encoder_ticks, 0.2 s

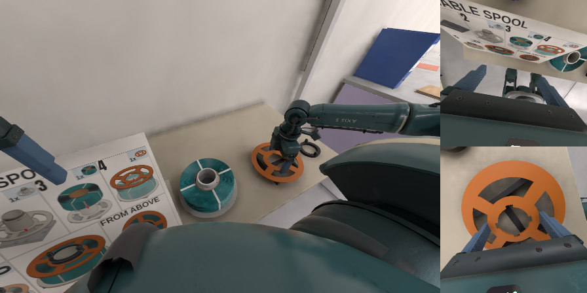R joints 71 90 -88 121 -99 75 -37, 322 -403 33, 0 0 -100, -93 37 0, 103. L joints 120 49 -81 124 -55 104 -99, 300 170 314, 0 0 -100, 0 -100 0, 110. Torso joints 402. Base. Camera 101 -37 481, 62 -32 -72, -46 -89 0
2852,3077,1044,3426,923,2900,1631,103,3412,2609,1125,3457,1421,3231,917,110,402,0,0,2048

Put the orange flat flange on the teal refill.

2858,3082,1053,3431,931,2912,1629,92,3412,2610,1126,3458,1422,3231,917,110,402,0,0,2048
